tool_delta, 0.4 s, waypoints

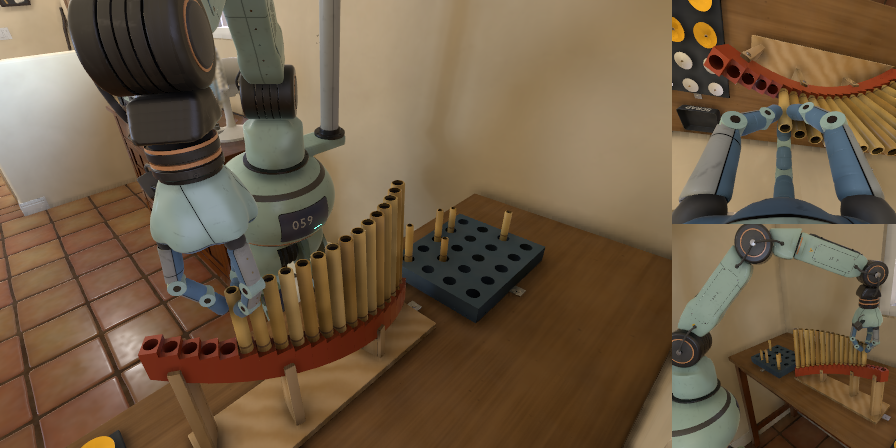R -130 273 302, 3 100 0, 93 -2 37, 9, tips 0 -11 146, 10 6 146, -13 7 146. Base. Camera 520, -3 52 85, 100 7 0

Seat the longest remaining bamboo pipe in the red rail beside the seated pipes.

R500500498501500500510t500494500i505503500m495502501 B500500500
